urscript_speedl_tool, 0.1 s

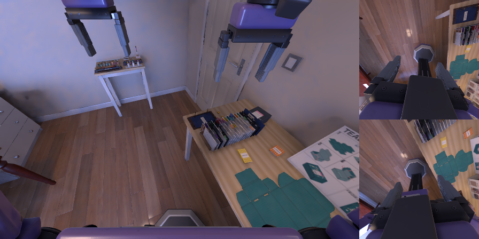R 142 140 271, 0 100 0, 100 0 0, 94. L -205 123 381, 0 100 0, 100 0 0, 94. Base. Head 0 48. Camera 712, 0 74 67, 100 0 0

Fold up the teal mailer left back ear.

speedl(in_tool([-0.005, 0.003, 0.003, 0.00, 0.00, 0.00]), a=5) # right
rq_move(0) # right
speedl(in_tool([0.000, 0.000, 0.000, 0.00, 0.00, 0.00]), a=5) # left
rq_move(0) # left
set_base([0.000, 0.000, -0.47])
set_head([0.00, 0.00])
